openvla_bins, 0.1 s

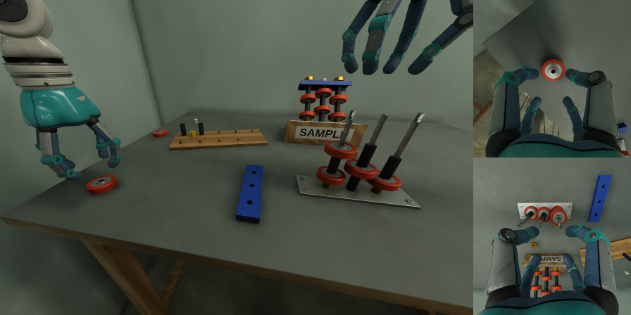R 201 -129 218, 0 87 50, -57 -41 71, 57, tips 0 -35 123, 35 0 123, 0 35 123, -35 0 123. L -267 9 287, -1 87 49, -11 -49 86, 58, tips 0 35 123, 35 0 123, 0 -36 123, -35 0 124. Base. Head -15 30. Camera 215, 0 -87 -50

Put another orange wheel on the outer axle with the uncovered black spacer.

128 128 128 128 128 128 115 128 128 128 128 128 128 128 128 128 128 128 128 126 136 136 128 128 128 117 128 128 128 128 128 128 128 128 128 128 128 128 128 128 128 128 128
